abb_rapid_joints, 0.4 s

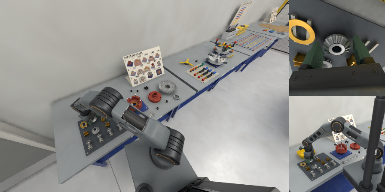R joints -42 54 76 0 50 0, 472 374 883, 1 0 -100, 67 -74 0, 63. Torso joints 541. Base. Camera 10 137 1564, 58 -25 -77, -39 -92 0
MoveAbsJ [-42.3,54.1,76.0,-0.1,49.5,-0.1], vmax, fine, tool0;
g_MoveTo 63.4;
Set_torso [541.3];
Set_base [0.0,0.0,0.0];

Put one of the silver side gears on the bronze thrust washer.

MoveAbsJ [-42.3,54.1,75.9,-0.1,49.6,-0.1], vmax, fine, tool0;
g_MoveTo 23.4;
